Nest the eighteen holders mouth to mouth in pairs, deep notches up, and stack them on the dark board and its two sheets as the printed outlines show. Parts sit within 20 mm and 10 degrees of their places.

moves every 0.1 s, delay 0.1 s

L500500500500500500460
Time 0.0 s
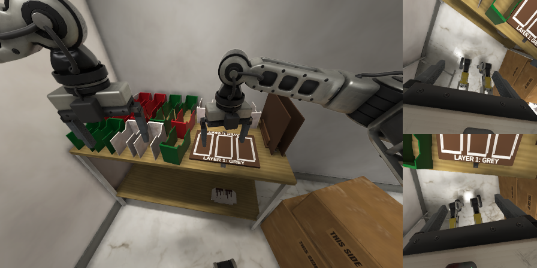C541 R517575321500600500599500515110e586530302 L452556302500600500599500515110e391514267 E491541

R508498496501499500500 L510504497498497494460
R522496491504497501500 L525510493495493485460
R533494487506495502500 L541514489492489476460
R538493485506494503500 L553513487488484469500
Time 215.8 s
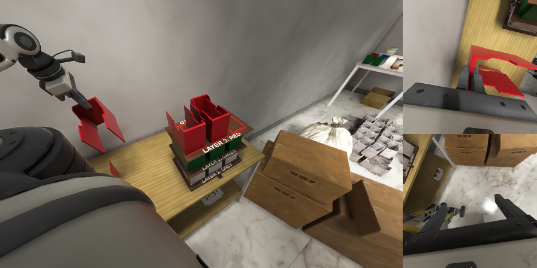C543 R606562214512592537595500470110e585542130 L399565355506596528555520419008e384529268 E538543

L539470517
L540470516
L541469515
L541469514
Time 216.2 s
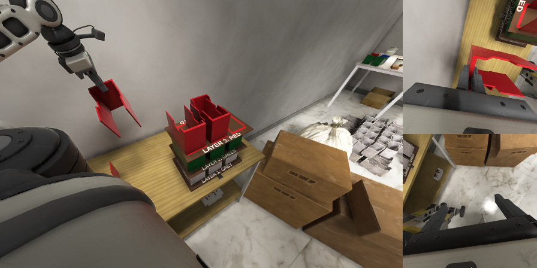C543 R606562214512592537595500470110e585542130 L416551362506596528555521419008e387526283 E538543

L542471512
L540474510
L528483506
L515492502
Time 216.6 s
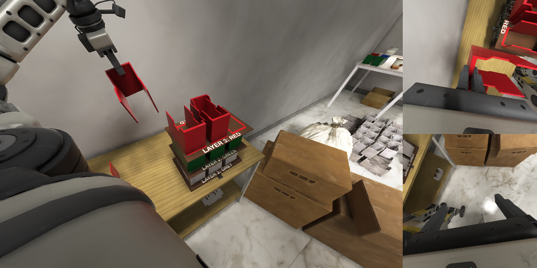C543 R606562214512592537595500470110e585542130 L433540367506596528554521419008e395527300 E538543

L507496501500500500500
L507497501499501500500
L508498501
L508498501499500500500
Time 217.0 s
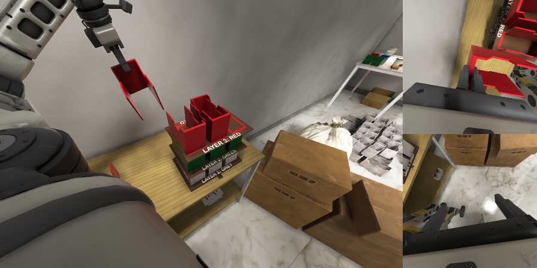C543 R606562214512592537595500470110e585542130 L437538367506596527554520418008e398527305 E538543

L507497500
L507497501499500500500
L507497501
L508498501499500500500
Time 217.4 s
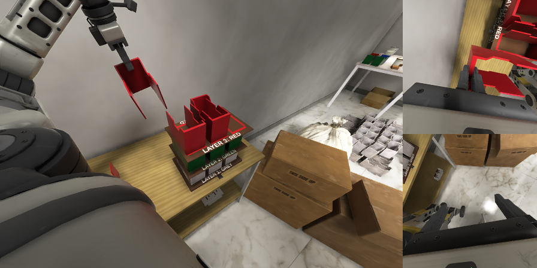C543 R606562214512592537595500470110e585542130 L440537368505596526554519418008e401528309 E538543

L508498500
L508498501499500500500
L507497501e506499507
L512497500498500500500
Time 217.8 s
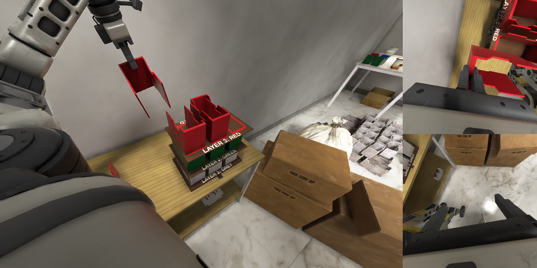C543 R606562214512592537595500470110e585542130 L444537368505597525554518418008e404529312 E538543

Re501499500 L517498499496500501500e507487506
L521498499495500501500e509484506
L524498498495500501500
L528498498494500502500
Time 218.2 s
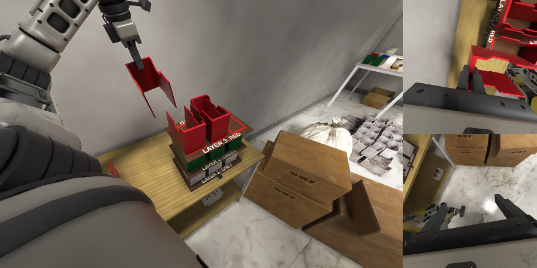C543 R606562214512592537595500470110e585542130 L452536368504598520554514417008e408524315 E538543

L536499497491500502500e522480515
L544503495487500502500e531477519
L544506495488500502500e530478516
L537510496491501502500
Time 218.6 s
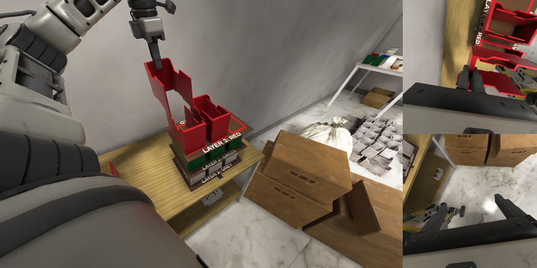C543 R606562214512592537595500470110e585542130 L466537366501600506553504416008e416517321 E538543

L522511498
L509510499
L502506500
L500503500
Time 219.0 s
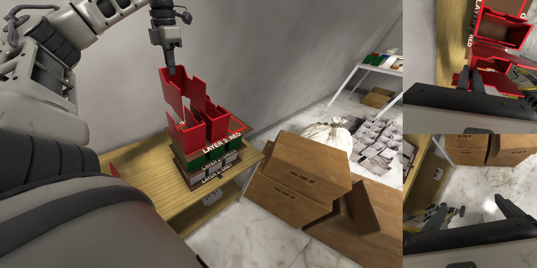C543 R606562214512592537595500470110e585542130 L475542366500600500553500415008e423514324 E538543

hold
hold
hold
L501503499498500499500
L501508499
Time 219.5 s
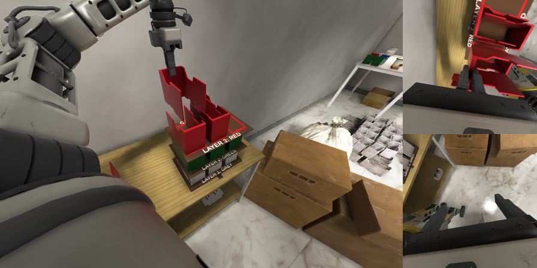C543 R606562214512592537595500470110e585542130 L475542366500600500553500415008e422514324 E538543

L501517499
L500525499
L500533500
L500536500
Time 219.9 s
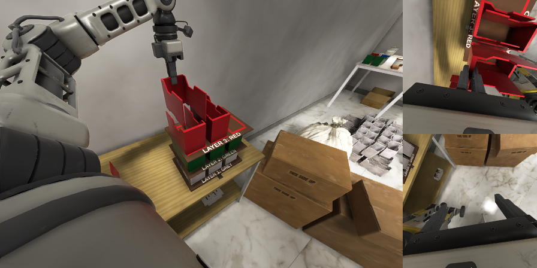C543 R606562214512592537595500470110e585542130 L475553365501600499553499415008e420519324 E538543

L500538500
L500537500
L500534499
L500530499e496505498
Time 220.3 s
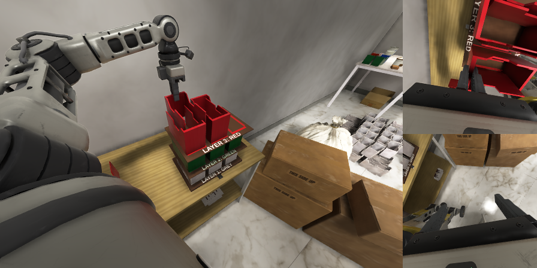C543 R606562214512592537595500470110e585542130 L475569365501600499553499415008e417524323 E538543

L500521500e498502499
L500512500e500500500
L500506499e500501500
L500503500500500500511
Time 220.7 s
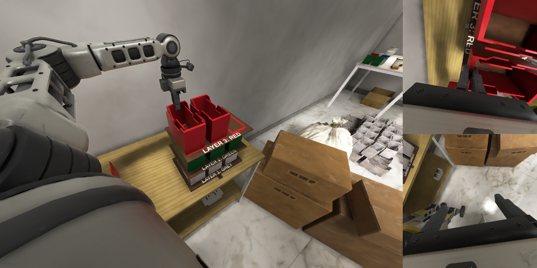C543 R606562214512592537595500470110e585542130 L475576365500600499553499415008e417524323 E538543

L500503500
hold
hold
hold
hold
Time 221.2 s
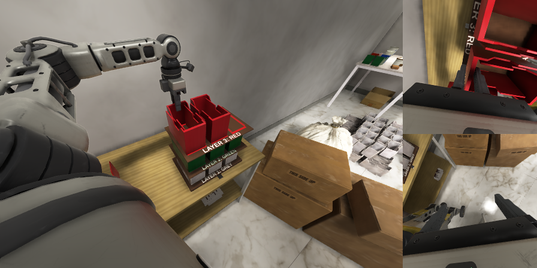C543 R606562214512592537595500470110e585542130 L475576365501600499553499415019e417524323 E538543

L500484500
L497469498500499500497
L482467489500492500500
L465477479499483500500
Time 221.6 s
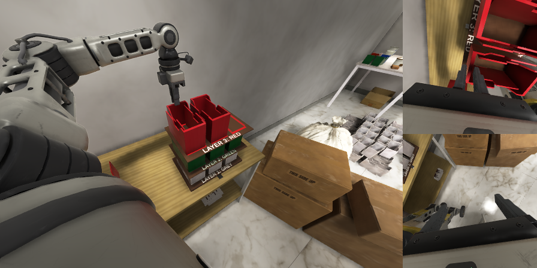C543 R606562214512592537595500470110e585542130 L474568365501600499554499416016e417523323 E538543

L453499473499475500500
L450520470500470501500
L451534470500469501500
L454539472499470501500
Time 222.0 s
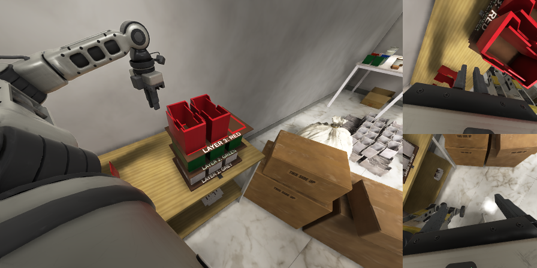C543 R606562214512592537595500470110e585542130 L454570353501600499582499443016e402530310 E538543

L455541473499470500500e473528451
L456542473500470500500
L457543473500470500500
L456544473499470501500e487516448
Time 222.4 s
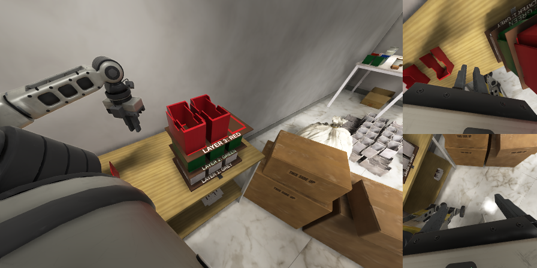C543 R606562214512592537595500470110e585542130 L432591340501600499600499490016e388544283 E538543

L457543474500470501500e492515450
L457543474500470501500e496513452
L457542474500471501500e499511454
L460542475500473500500e500503461
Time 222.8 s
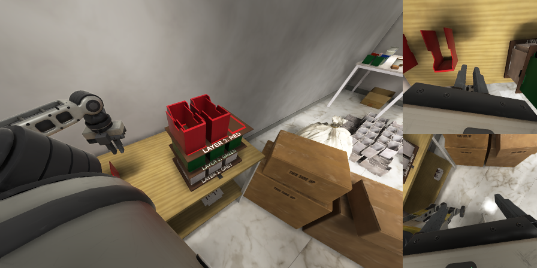C543 R606562214512592537595500470110e585542130 L416607330501600499596500530016e386549267 E538543

L468539480500480500500e499493476
L476533486500488501500e497485490
L486523492500494501500e497486499
L494514496e498491503
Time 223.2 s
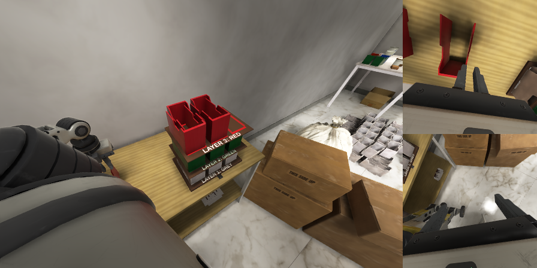C543 R606562214512592537595500470110e585542130 L403624322500600500584500554016e385545256 E538543

L499508499e498492504
L500504500e499495505
Le499496502
hold
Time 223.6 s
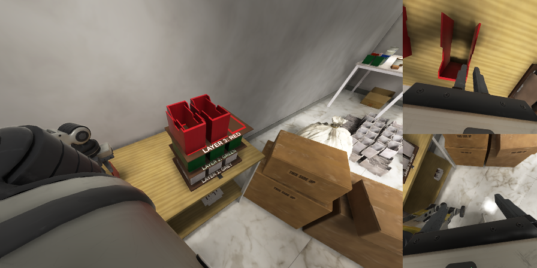C543 R606562214512592537595500470110e585542130 L402626321500600499584500554016e384543257 E538543

hold
hold
L500510501
L500521501501501500500
L500527501
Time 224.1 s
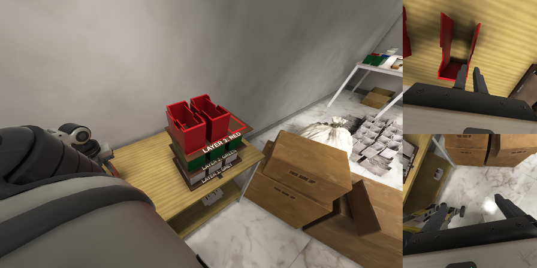C543 R606562214512592537595500470110e585542130 L402629322500600500584500554016e384544259 E538543

L500528501e502511508
L500526501e503513508
L500523500
L500516499
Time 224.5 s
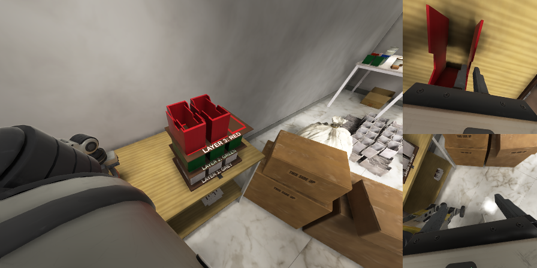C543 R606562214512592537595500470110e585542130 L402641322500600500585500553016e385549263 E538543

L500509500
L500504500
L500502500
hold
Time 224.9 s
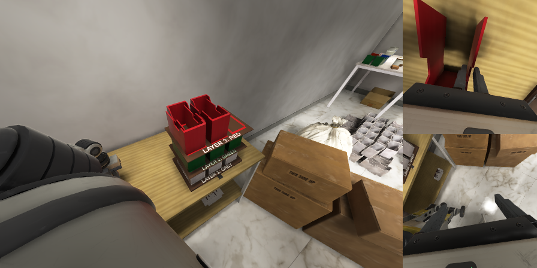C543 R606562214512592537595500470110e585542130 L402644322500600500585500553016e386550263 E538543

L500501500
L500500500500500500484
L500500500
hold
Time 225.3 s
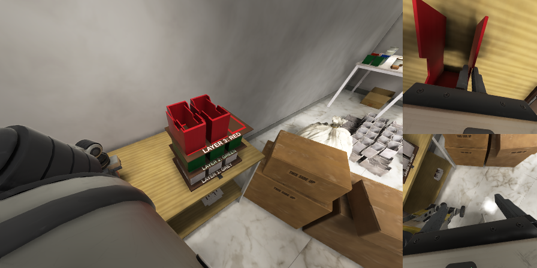C543 R606562214512592537595500470110e585542130 L402645322500600500585500553003e386550264 E538543

hold
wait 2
L502484502
L505467505500502500500e497488495
L514455513499510500500e497486503
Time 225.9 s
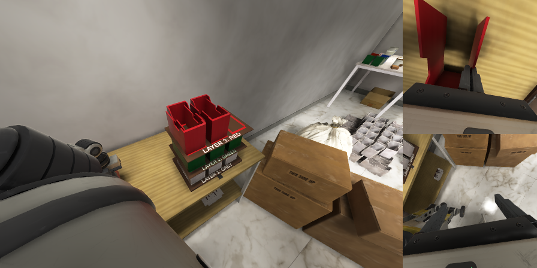C543 R606562214512592537595500470110e585542130 L403640322500600501585500553003e385547262 E538543

L522450523500520500500e498486514
L527449529500526500500e499486523
L529451530500528500500e501487529
L530451531500528500500e504490534
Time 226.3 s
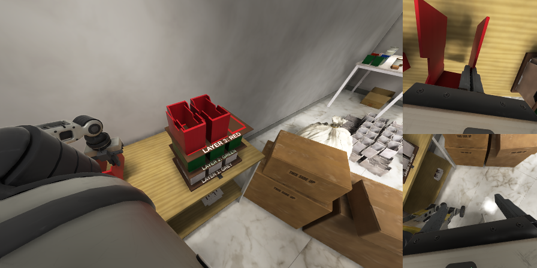C543 R606562214512592537595500470110e585542130 L412619332500600500597500525003e385541271 E538543

L531451531500527500500e506495534
L531451531500527500500
L531451529500528500500
L533451527500529500500
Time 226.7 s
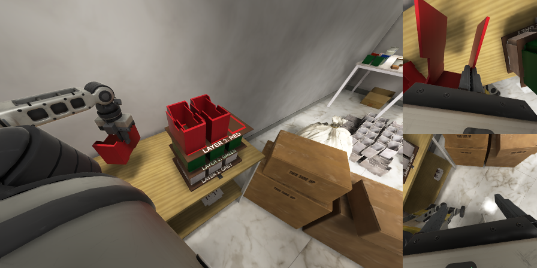C543 R606562214512592537595500470110e585542130 L426597345500600500599500484003e388538286 E538543

L534451525500529500500
L534450523500530500500
L535450522500531500500
L536450522501531500500
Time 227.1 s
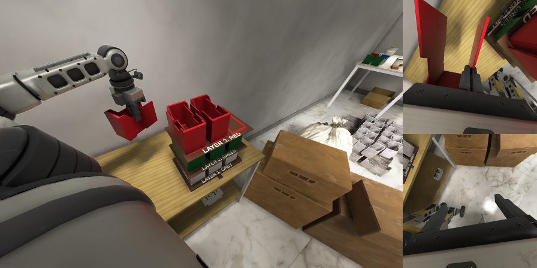C543 R606562214512592537595500470110e585542130 L440576356501600500582499442003e397533303 E538543

L537451521501531500500
L540454521500531500500
L543459521500531501500e540477534
L547469519501534500500e540477529
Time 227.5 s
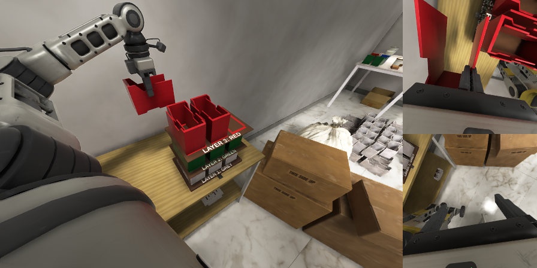C543 R606562214512592537595500470110e585542130 L455557364501600499552499414003e407527316 E538543

L549480517501536500500e541480524
L552492515501538500500e543485522
L553497513501538500500e542489518
L554499510501538500500e543490515
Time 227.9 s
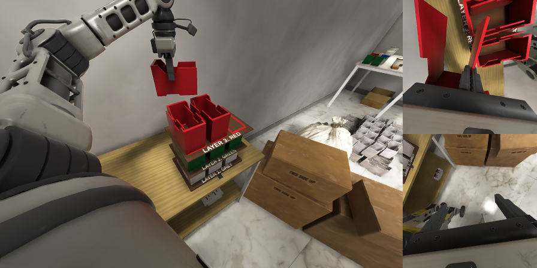C543 R606562214512592537595500470110e585542130 L476548371500600499501499400003e426518327 E538543

L554500508501539500500e545491512
L553500506500539500500
L552501504500538499500
L550508502501536499500
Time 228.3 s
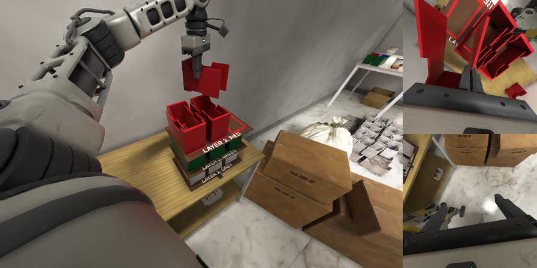C543 R606562214512592537595500470110e585542130 L502548375500600499440499420003e451514333 E538543

L545518501501531500500
L532527501501519500500
L518532501
L507526501
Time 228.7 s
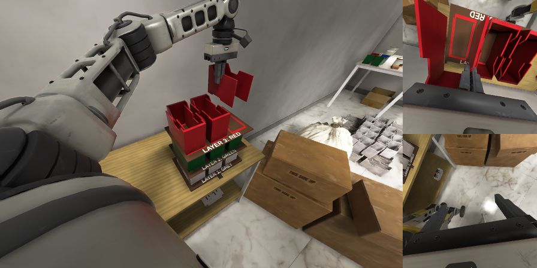C543 R606562214512592537595500470110e585542130 L519557376499600500415499447003e462518334 E538543

L502515500500500499500e498504501
L500507500
hold
L500501500
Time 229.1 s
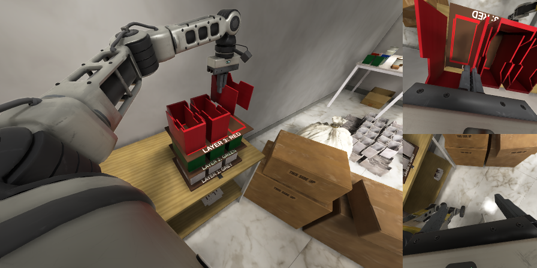C543 R606562214512592537595500470110e585542130 L520563376500600500415500448003e462520334 E538543

hold
hold
hold
L500503499
L500509499500499500500
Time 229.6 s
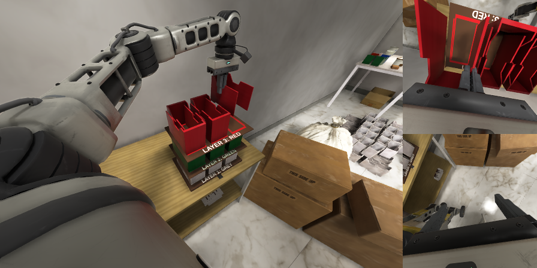C543 R606562214512592537595500470110e585542130 L520563376500600500415500447003e462520334 E538543

L500518500
L500526500
L500531500
L500531500
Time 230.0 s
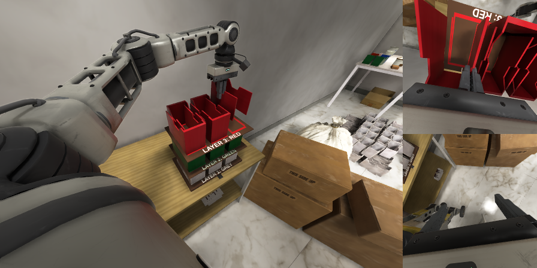C543 R606562214512592537595500470110e585542130 L520573375500600499415500447003e461525335 E538543

L500523500
L500513500
L500506500
L500503500500500500511
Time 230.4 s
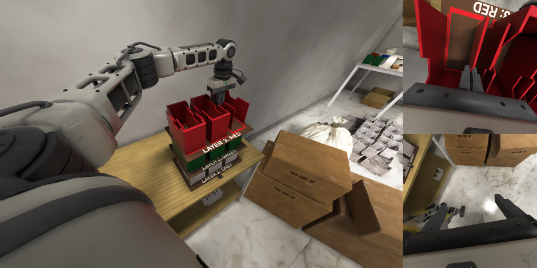C543 R606562214512592537595500470110e585542130 L520581376500600499415500447003e460528335 E538543

hold
hold
hold
hold
hold
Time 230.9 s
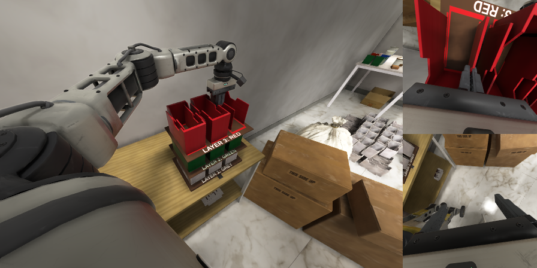C543 R606562214512592537595500470110e585542130 L520582376500600500415500447003e460529335 E538543

hold
hold
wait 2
L500491500
L500480500e500488499
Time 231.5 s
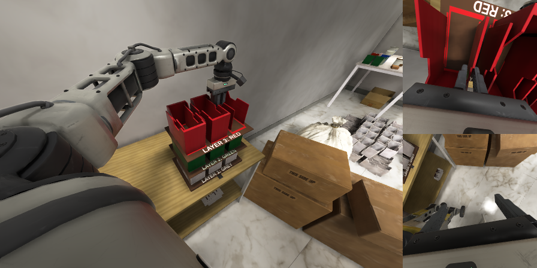C543 R606562214512592537595500470110e585542130 L520582376500600499415500447014e460529335 E538543

L501468500
L497463498500499500507
L483465493500490500500
L466471488500480500500
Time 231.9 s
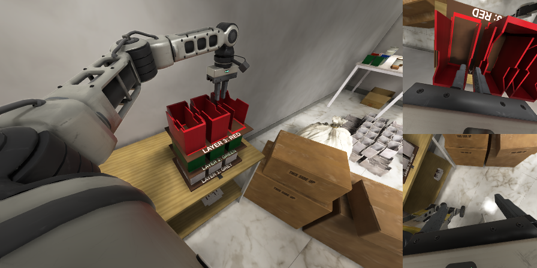C543 R606562214512592537595500470110e585542130 L519568375500600500417500445021e460523335 E538543

L453484484500471500500
L448496481500464500500e444502491
L447502480499461500500e444502486
L447503480499460500500
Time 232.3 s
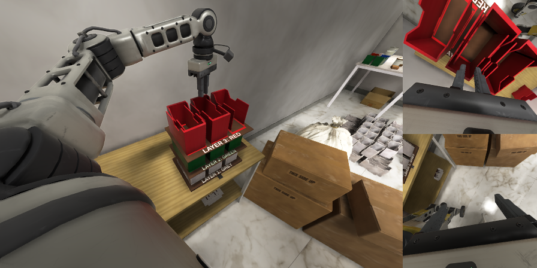C543 R606562214511592537595500470110e585542130 L499562368501600500450501414021e441521333 E538543

L447504480499460500500
L447504480499460501500
L447506480499460501500
L447508480499461500500
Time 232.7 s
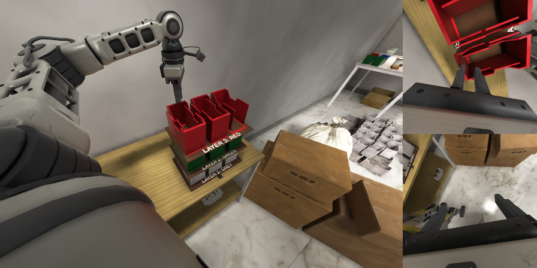C543 R606562214511592537595500470110e585542130 L476564359500600500507500400021e419525324 E538543

L446512480499461500500
L446515480499460501500
L447518480500460501500
L447520480500461500500e470517454
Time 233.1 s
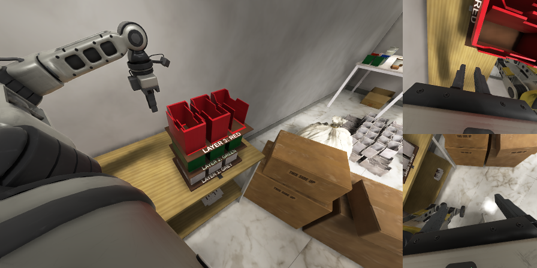C543 R606562214511592537595500470110e585542130 L450570350500600500567500426021e397532304 E538543

L446522480499461500500
L447524481499461500500
L447524481500461500500
L448524480500461500500e487511451
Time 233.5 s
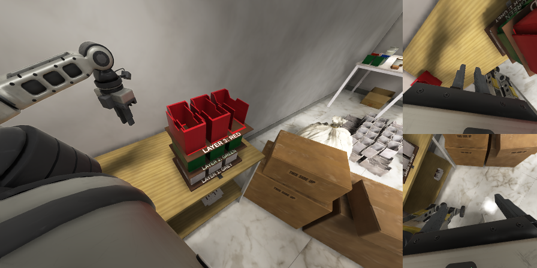C543 R606562214512592537596500470110e585542130 L430579342501600500595499469021e389537288 E538543

L447524480500461501500e491511453
L447524481499461501500e495508459
L448523480499461500500e498508462
L449523481500461500500e500507465
